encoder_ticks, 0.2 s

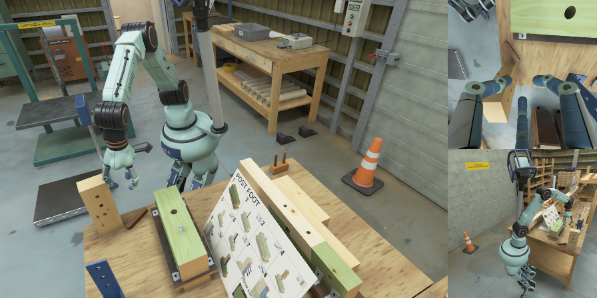R joints -32 23 87 -12 62 2, 457 256 257, 6 -9 -99, 81 58 0, 42, tips 0 -29 147, 25 14 146, -25 15 146. Torso joints 260. Base. Camera 761 919 845, -64 -50 -58, -61 80 -2
1680,2315,3039,1910,2758,2071,42,0,-29,147,25,14,146,-25,15,146,260,0,0,2048

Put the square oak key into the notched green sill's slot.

1673,2209,3170,1858,2695,1881,42,0,-29,147,25,15,147,-25,15,147,260,0,0,2048
